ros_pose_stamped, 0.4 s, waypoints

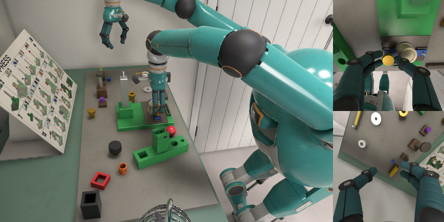R 613 -439 206, -1 0 -100, 77 63 -1, 51, tips 0 -35 145, 12 34 146, -12 34 146. L 485 -127 92, -1 0 -100, -3 -100 1, 24, tips 0 21 146, 12 -20 147, -12 -20 147. Base. Camera 602 552 599, -17 -78 -61, -98 18 5
right_pose: {position: {x: 0.6133, y: -0.4389, z: 0.2061}, orientation: {x: -0.429, y: -0.903, z: 0.002, w: 0.002}}
right_gripper: {position: 0.0514}
right_thumb: {thumb_x: 0.0000, thumb_y: -0.0347, thumb_z: 0.1451}
right_index: {index_x: 0.0115, index_y: 0.0338, index_z: 0.1460}
right_middle: {middle_x: -0.0115, middle_y: 0.0337, middle_z: 0.1463}
left_pose: {position: {x: 0.4851, y: -0.1270, z: 0.0921}, orientation: {x: 1.000, y: -0.014, z: -0.006, w: 0.003}}
left_gripper: {position: 0.0242}
left_thumb: {thumb_x: 0.0000, thumb_y: 0.0211, thumb_z: 0.1461}
left_index: {index_x: 0.0115, index_y: -0.0203, index_z: 0.1470}
left_middle: {middle_x: -0.0115, middle_y: -0.0202, middle_z: 0.1466}
base: {forward: 0.0000, left: 0.0000, turn_left: 0.000}

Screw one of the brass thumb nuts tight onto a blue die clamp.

right_pose: {position: {x: 0.6132, y: -0.4388, z: 0.2059}, orientation: {x: -0.429, y: -0.903, z: 0.002, w: 0.002}}
right_thumb: {thumb_x: 0.0000, thumb_y: -0.0348, thumb_z: 0.1449}
right_index: {index_x: 0.0115, index_y: 0.0335, index_z: 0.1458}
right_middle: {middle_x: -0.0115, middle_y: 0.0338, middle_z: 0.1462}
left_pose: {position: {x: 0.4837, y: -0.1266, z: 0.0921}, orientation: {x: 0.991, y: -0.132, z: -0.007, w: 0.001}}
left_gripper: {position: 0.0185}
left_thumb: {thumb_x: 0.0000, thumb_y: 0.0213, thumb_z: 0.1460}
left_index: {index_x: 0.0115, index_y: -0.0141, index_z: 0.1469}
left_middle: {middle_x: -0.0115, middle_y: -0.0152, middle_z: 0.1468}
